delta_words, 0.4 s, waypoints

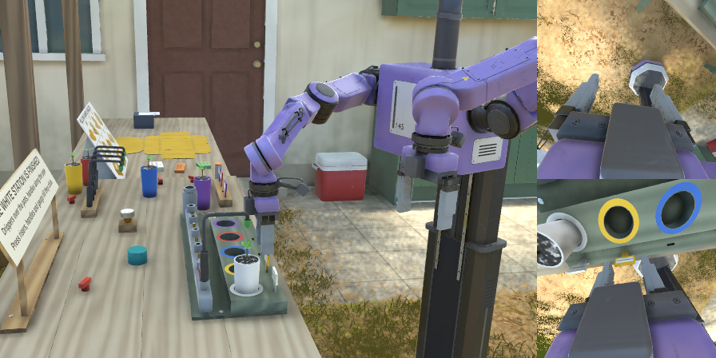R 5 529 1273, 4 100 0, -18 1 98, 50. L 299 367 1048, 0 100 0, -51 0 86, 94. Base. Camera 626, 1 28 96, 100 -2 0

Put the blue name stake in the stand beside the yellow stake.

R left 34 up 44 away 155 tipaway 0 L right 0
